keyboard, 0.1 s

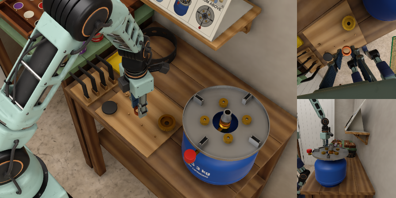R -50 1074 711, 1 100 0, 50 0 -87, 31. Camera 1214, -2 82 57, 100 2 0

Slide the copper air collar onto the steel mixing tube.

> d13 r18 s8 x31
